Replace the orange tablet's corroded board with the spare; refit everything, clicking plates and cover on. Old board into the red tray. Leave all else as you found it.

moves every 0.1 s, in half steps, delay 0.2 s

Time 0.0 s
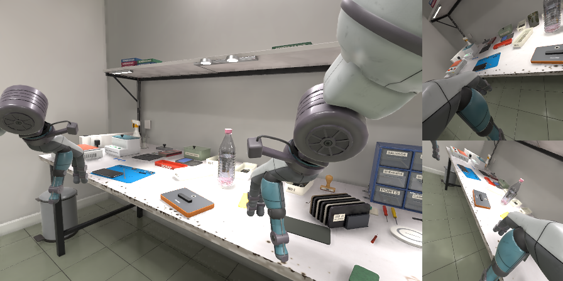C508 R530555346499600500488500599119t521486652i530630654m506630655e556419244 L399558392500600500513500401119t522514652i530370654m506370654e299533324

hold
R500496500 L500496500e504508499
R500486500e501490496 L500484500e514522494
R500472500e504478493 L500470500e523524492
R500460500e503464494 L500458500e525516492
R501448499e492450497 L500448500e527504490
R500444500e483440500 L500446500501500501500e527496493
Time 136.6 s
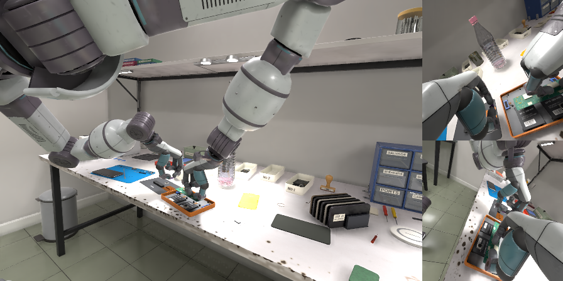C508 R487576424499600501437499577005t526540633i527575635m509555582e549431354 L460571456502600502437503423001t524458634i527428635m509445583e341553476

hold
hold
hold
hold
hold
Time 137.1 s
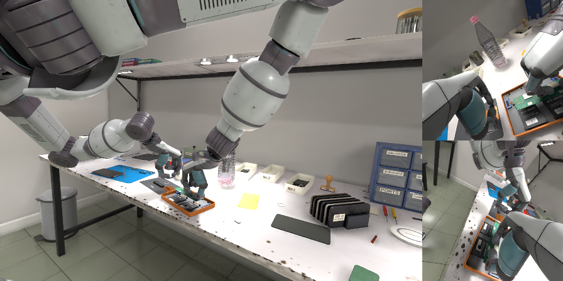C508 R486576425499600501437499577005t526540633i527575635m509555582e547431355 L459571457502600502437503423001t524458634i527428635m509445583e340553477

hold
R496508504500498500500 L504506493497500500500
R492516508500494500500 L511512486494500503500
R489524511500492500500 L517518477492500503500
R489526511503494500500 L521522473490498504500
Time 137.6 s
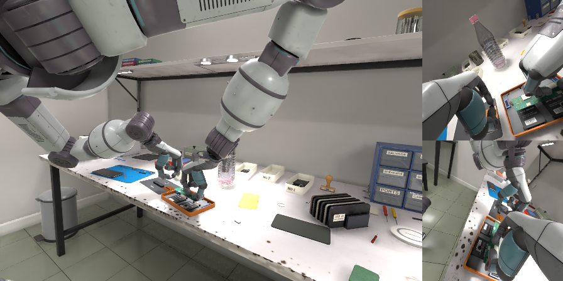C508 R485577425499600501436499577005t526540633i527575635m509555582e548431356 L460572456502600501437502422001t524458634i527428635m509445583e340554477

R493524507503496500500 L521526470490498504500
R497518503 L523524469489500503500
R500514500 L520524472489500503500
R499514499 L517524475490500504500e520510486
R500512500t499503499i500496498 L511522483494500503500e511506492
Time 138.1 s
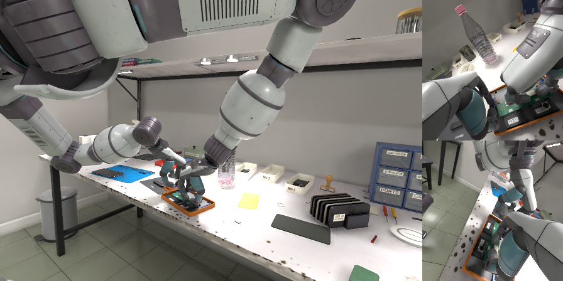C508 R484583427499600501433498574005t526540633i527575635m509555582e549437361 L465578448498600491437492422001t524458634i527428635m509445583e347558472

R500510500 L507518490497500500500e503504494
R500506500 L503516497
L500514500
L500510500
hold
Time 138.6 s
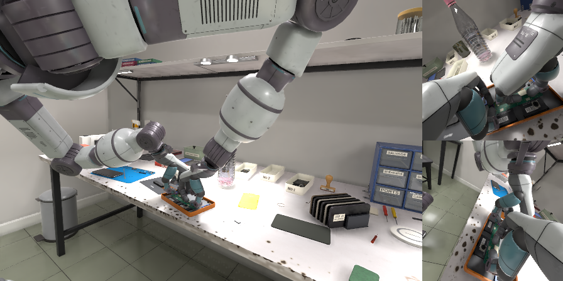C508 R484585427499600502433498574005t525539633i527575635m509555582e549439361 L467583445497599488438488423001t524458634i527428635m509445583e349560469

hold
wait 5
L501500501499504499500t500496498i501504497
L503500503496508496500i501505497m500499498
L504500504494512494500t500495498m500499497
L506500506493514493500m500500497
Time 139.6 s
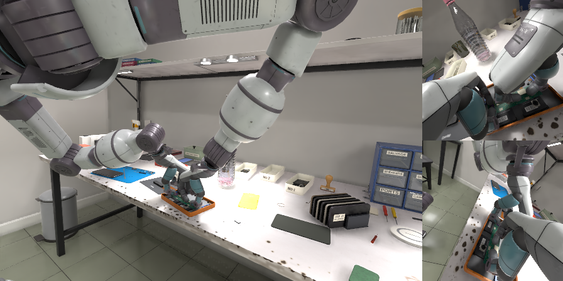C508 R484585427499600502433498574005t525539633i527575635m509555582e549439361 L467584445498599487436488424001t524458634i527428635m509445583e348560469

L506500506493512493500m500500497
L504502504t501494498
L501504501497504497500t501495498
L501506501
L500504503500500500500
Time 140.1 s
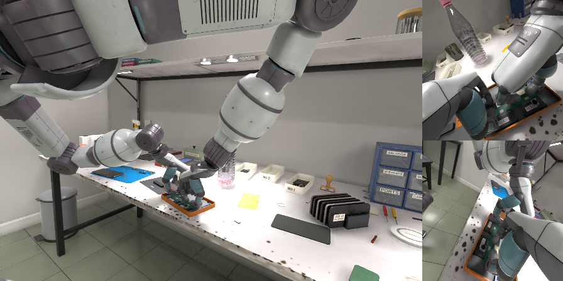C508 R483585427499600502433498574005t525539633i527575635m509555582e549439361 L469584446501598482429488430001t524458634i527428635m509445579e344559470

L500502503
L500502506503500500500
hold
L500500506
L501500504503498500500
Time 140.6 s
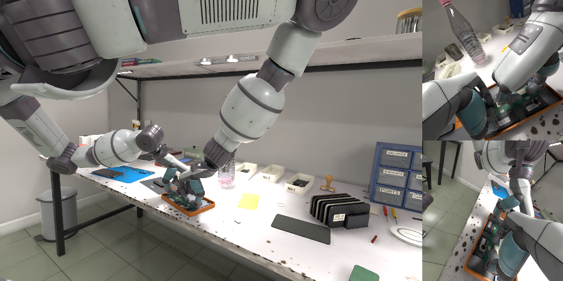C508 R484585427499600502433498574005t525539633i527575635m509555582e549439361 L469584447501599483429489431001t524458634i527428635m509445579e343559471

L500502503507498501500
L500502497511500503500
L501502496518500504500t501494497
L501504496521500504500i501504499
L503504494518500504500i501505498e523494506
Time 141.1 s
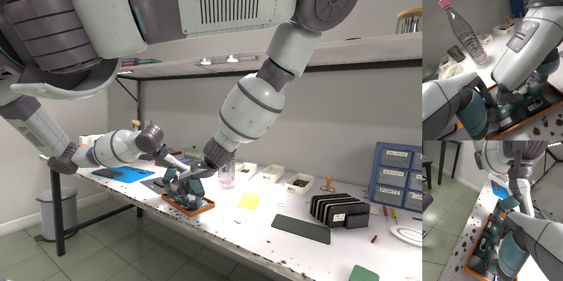C508 R483585427499600502433498574005t525539633i527575635m509555582e549439361 L468584447500599489429492430001t524458634i527428635m509445579e344559471

L501504496514500503500
L501506496511500503500t501493497i501506497
L500506494t500496499i500503499
Lt500499500i500501500
L500502500497500500500t500501500i501500500
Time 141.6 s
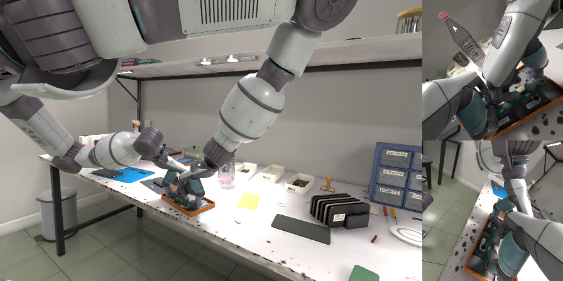C508 R484585427499600502433498574005t525539633i527575635m509555582e549439361 L469585447497600503430500429001t524458633i527428635m509445579e349558471

L500500500494500500500i500499500
L500498500t501502500
L500494503497500500500i499498500
L499488504m500501503
L493486510500498500500t500502500i500496500m500500507
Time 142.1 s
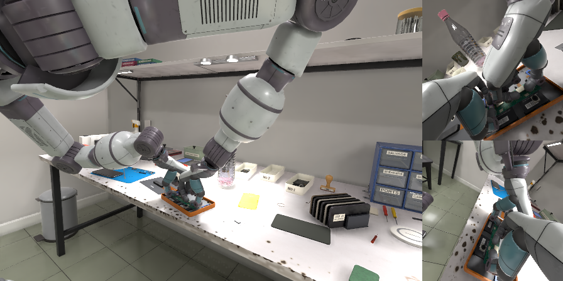C508 R484585427499600502433498574005t525539633i527575635m509555582e549439361 L468584446497600501430499429003t524459634i527427635m509445579e349558471

L484484516501496499500i500497500m500500507
L470480530500492497500m500500508
L460474540501490496500m500500507e455488517
L458472545501488496500m500501506e452484520
L462476541501490496500e456486516
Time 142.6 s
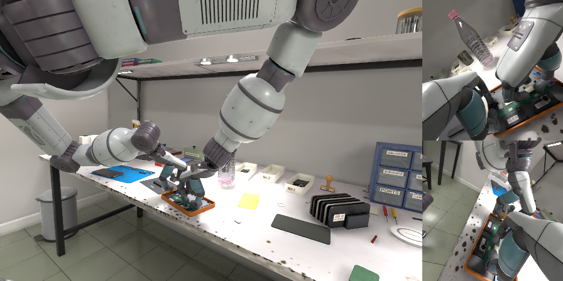C508 R484585427499600502433498574005t525539633i527575635m509555582e549439361 L464580451499600501432500426006t524461634i527423635m509445588e346557473

L470484530500492497500e467492510
L483490517
L492496508
hold
hold
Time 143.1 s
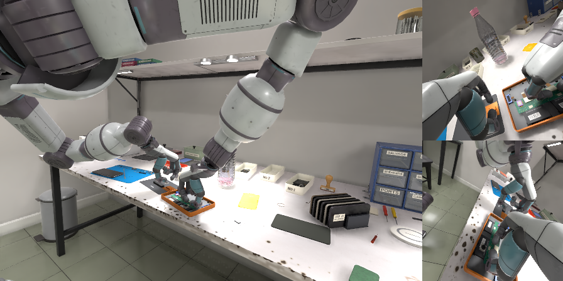C508 R484585427499600502433498574005t525539633i527575635m509555582e549440361 L456575459502600501437502422006t524461634i527423635m509446592e336554476

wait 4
L508502494t500496500i500503500
L514506486t500494500i500505500
L523512477500502500500
L528516469t500496500i500505500
L533518465501504501500t500497500i501505500
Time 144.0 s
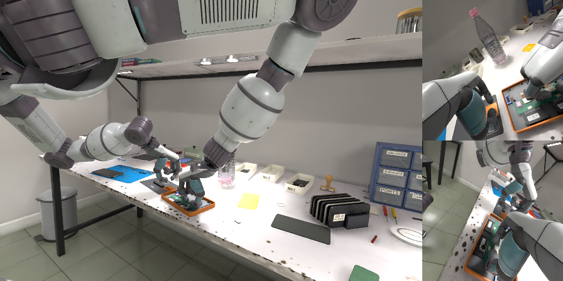C508 R483585427499600502433498574005t525539633i527575635m509555582e549439361 L458575457502600502437502422002t524458634i527425635m509446592e337555475

L533516465t500497499i501505500e535508487
L531516469501504499500t500496499i501505500e530506490
L525516475t500496500i500504500
L516514482500502500500
L508512492t500501500i500501500
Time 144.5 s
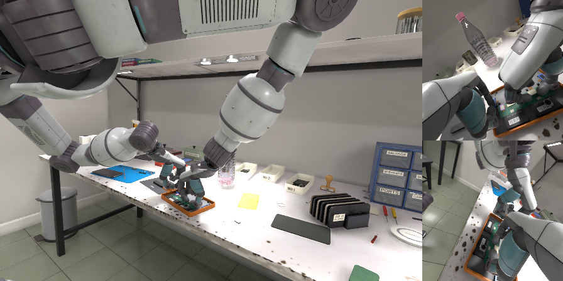C508 R484585427499600502433498574005t525539633i527575635m509555582e549439361 L465579449501600502435503424000t524453633i528433635m509446592e346558472

L503512497t500499499i500503499m500500499
L500514500m500500497
L500512500t501496498i501504498m500500496
L501512501t500498499i500502499m500500496
L501510501m500500496
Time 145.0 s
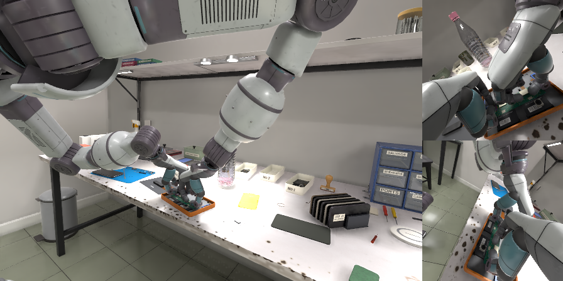C508 R484585427499600502433498574005t525539633i527575635m509555582e549439361 L468583447501600502435503424000t524452633i528435636m509446591e348559470

L499510501
Lt501495498i501504498
Lt501491496i501508496m500499497
L500502500t502490496i502508496m500500496
L499496501m500500497
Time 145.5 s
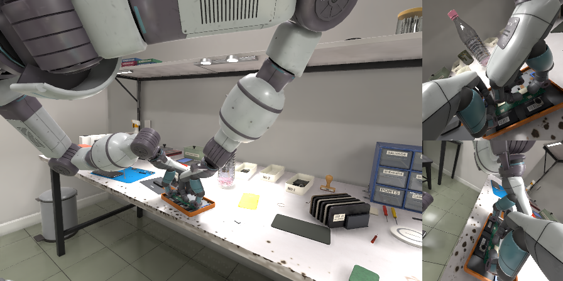C508 R483585427499600502433498574005t525539633i527575635m509555582e549439361 L468584447502600502435503424000t524452633i528436635m509446586e347560469

L497488503t501496497i501503497m500501501
L496482507t500504499i499494499m500500507
L484478518500498500500t500510501i498488501m500500509e487486518
L470478533t500510502i498488502m499499508
L458474545500496500500t500508501i498492501
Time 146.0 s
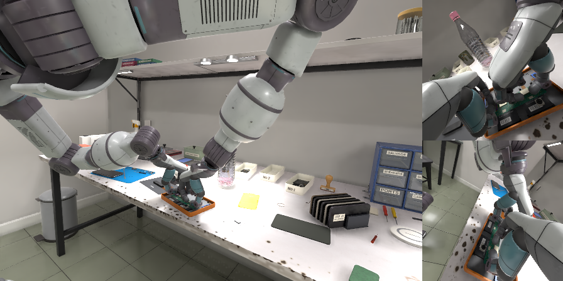C508 R484585427499600502433498574005t525539633i527575635m509555582e549439361 L467582447502600502435503424000t524451632i529435634m509446585e347560470

L455472548497494500500t500503500
L463476540
L477486525500498500500e475486514
L490496513e490490510
hold
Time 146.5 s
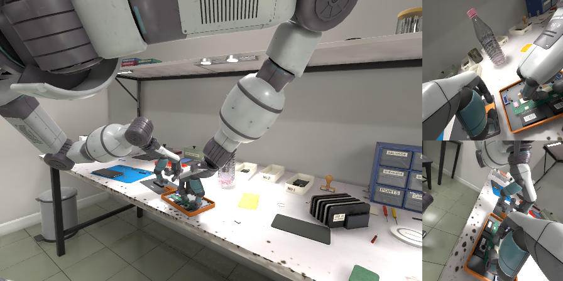C508 R483585427499600502433498574005t525539633i527575635m509555582e549440361 L458575457502600501437502422006t524461633i526423635m508445593e337555475

hold
hold
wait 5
R501500499
R501496499
R503492503
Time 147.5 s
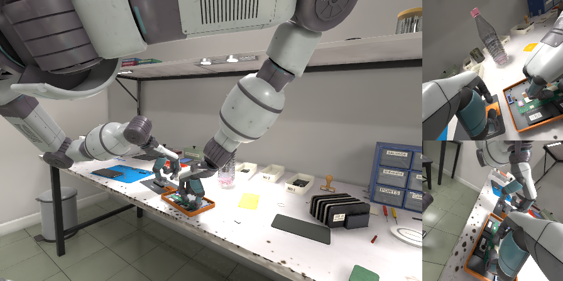C508 R484585427499600502433498574005t525539633i527575635m509555582e549439361 L456575459502600502438503422006t524461633i526423635m508445593e335554476

R506488506
R511488511
R514488514
R517488517501500499500
R516490516504500496500 L500500500
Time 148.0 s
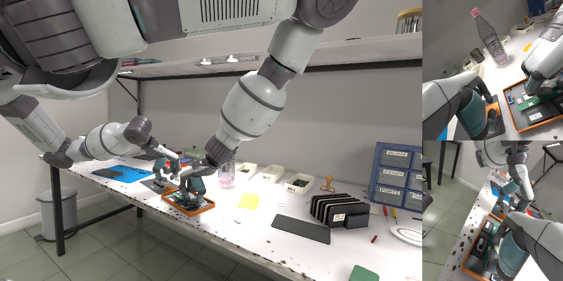C508 R485583428499600502433498574005t524539634i527575635m509555582e549438359 L456575459502600502438503422006t524461633i526423635m508445593e335554476

R514494514508500492500t499504498i500498499
R513496513513500487500
R508498511517500483500e483462551
R507500510518500482500e480464559
R506502508517500480500e480472559
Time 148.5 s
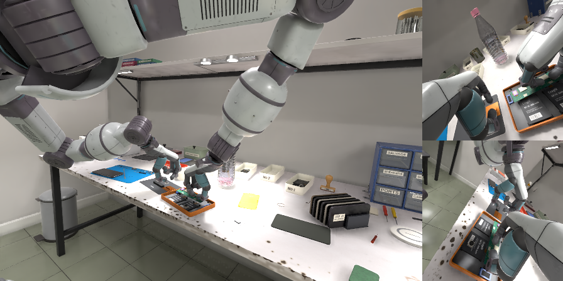C508 R489581433504600507433498574005t524539633i527575635m509555582e548435360 L456575459502600502438503422006t524461633i526423635m508445593e335554476

R507502504517500480500e483482551
R507502504518500482500e492496534
R506502506518500482500e501512513
R506504503516500484500e507520499
R506502503511500489500e507516493
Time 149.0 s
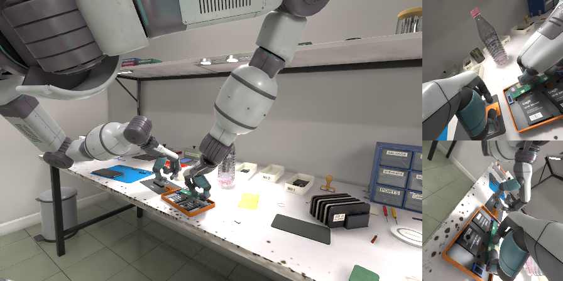C508 R492581436521595523432497573005t523539633i527575635m509555582e544429373 L456575459502600502438503422006t524461633i526423635m508445593e335554476

R503500503507500493500
hold
hold
hold
hold
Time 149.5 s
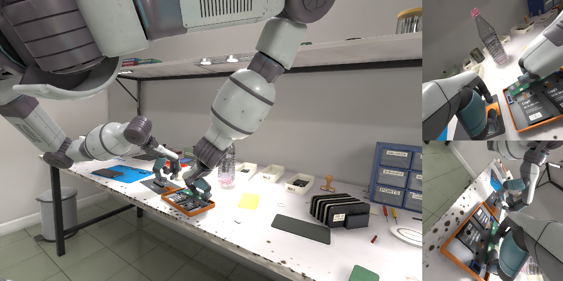C508 R493581437529590531432496573005t523539633i527575635m509555582e545433373 L456575459502600502438503422006t524461633i526423635m508445593e335554476

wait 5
R500494500
R499490499497500503500
R494488494493502507500
R490492487487502513500
R487496484484502516500
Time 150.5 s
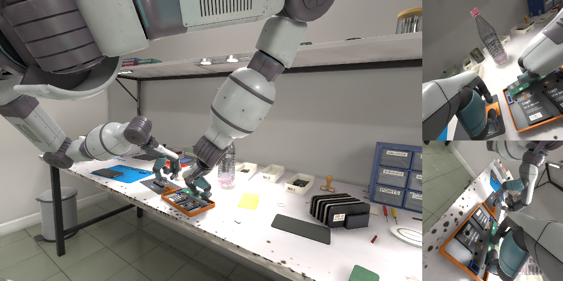C508 R493580437528591531432496573005t523539633i527575635m509555582e545431372 L456575459502600502438503422006t524461633i526423635m508445593e335554476

R486498483482502518500t501504498
R483500483483504520500
R484498484483504520500
R486498483482502518500
R486498483482502518500
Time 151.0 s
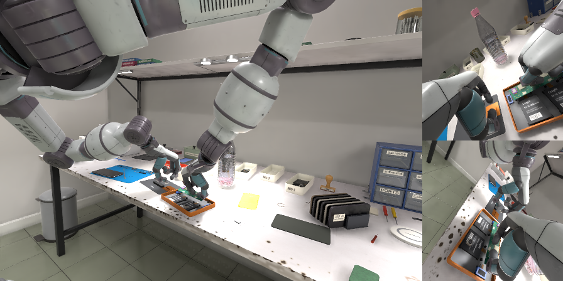C508 R489579432516597518434497575005t524539633i527575635m509555582e546430366 L456575459502600502438503422006t524461633i526423635m508445593e335554476

R486504486484502518500
R487506487487502516500
R493512490492502508500
R497516497496502504500
R499518501
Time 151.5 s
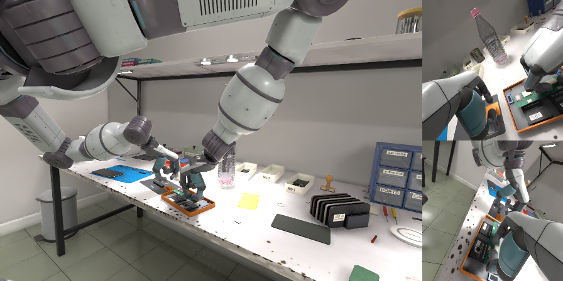C508 R484579427500600503436498577005t524539633i527575635m509555582e548434359 L456575459502600502438503422006t524461633i526423635m508445593e335554476

R500518500
R501514499
R500510500
R500508500
R500508500t501503499i500498500
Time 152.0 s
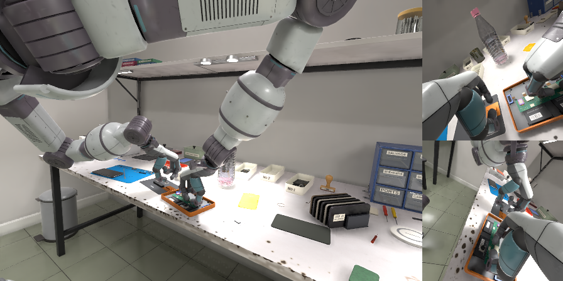C508 R484584427499600501437498577005t524539633i527575635m509555582e549438360 L456575459502600502438503422006t524461633i526423635m508445593e335554476

Rt500501500i500499500
Rt500499500i500501500
hold
Rt500499500i500502500
Rt500498500i500502500
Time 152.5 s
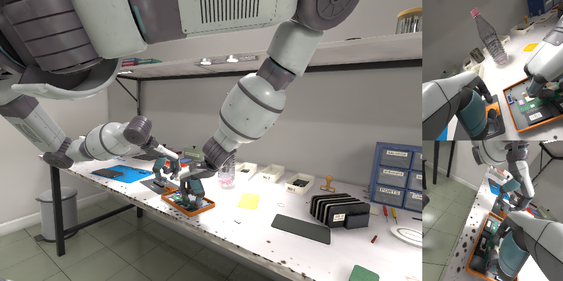C508 R484585427499600501437498577006t524539633i527575635m509555582e549439360 L456575459502600502438503422006t524461633i526423635m508445593e335554476

R500502500i500503500
Rt500497500
Ri499502501
hold
Rt500501500i499500501m500499511
Rt500505501i500496501
hold
Ri500496500
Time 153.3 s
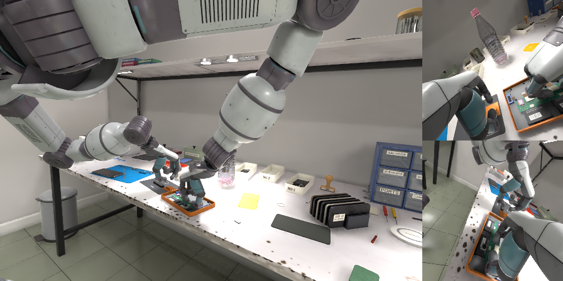C508 R484585427499600501437498577009t524536633i526578635m509554584e549439360 L456575459502600502438503422006t524461633i526423635m508445593e335554476

Rt500500499i500499500
Rt501502498i501498499m500500498
Rm500499496
Rt500503498i500497499
Rt500503499m500500496
R500502500m500500496
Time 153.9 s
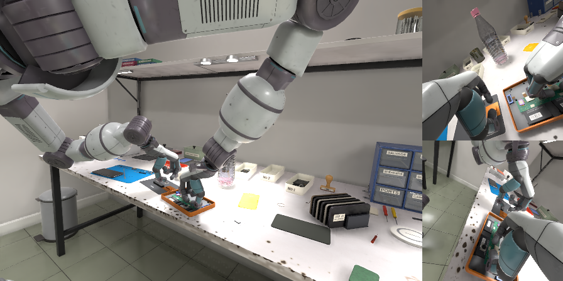C508 R484585427499600501437498577005t524539633i527575635m509554591e549439360 L456575459502600502438503422006t524461633i526423635m508445593e335554476

hold
Rm500500496
hold
hold
Rm500501498
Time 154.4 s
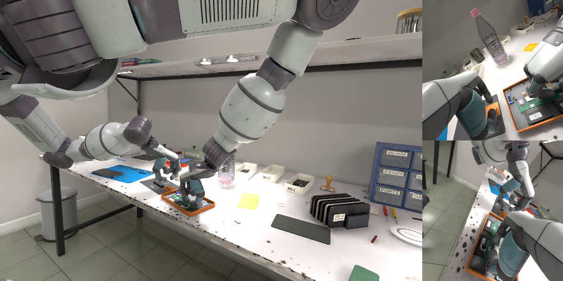C508 R484585427499600501437498577005t524539633i527575635m509553585e549439360 L456575459502600502438503422006t524461633i526423635m508445593e335554476

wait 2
R500498500
R501492501
R507488507
R511486511
R516488516
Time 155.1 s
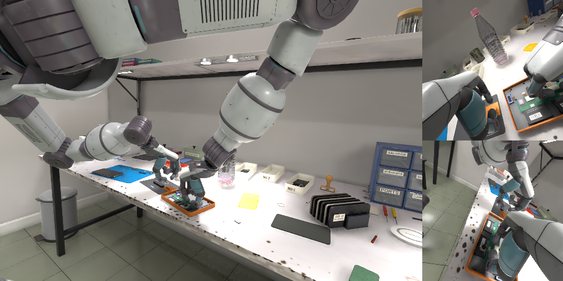C508 R484584427499600501437498577005t524539633i527575635m509555582e549439360 L456575459502600502438503422006t524461633i526423635m508445593e335554476

R518490518501500499500
R517492517506500494500
R516492516511500489500
R513494513516500484500e490480524
R510498510518500482500e489480534
